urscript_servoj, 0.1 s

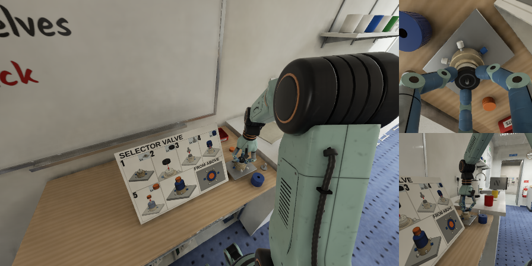R joints 37 11 113 8 48 -52, 325 -249 77, -1 0 -100, 98 18 0, 29, tips 0 -21 146, 21 12 146, -19 11 146. Torso joints 230. Base. Camera 49 167 609, 67 -39 -63, -50 -86 0
servoj([0.6431, 0.1970, 1.9780, 0.1363, 0.8428, -0.9128])
rq_move(203)
set_thumb([0.000, -0.021, 0.146])
set_index([0.021, 0.012, 0.146])
set_middle([-0.019, 0.011, 0.146])
set_torso([0.230])
set_base([0.000, 0.000, 0.0000])

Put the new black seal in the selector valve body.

servoj([0.6428, 0.1987, 1.9776, 0.1363, 0.8424, -0.9125])
rq_move(230)
set_thumb([0.000, -0.018, 0.145])
set_index([0.016, 0.010, 0.144])
set_middle([-0.014, 0.009, 0.144])
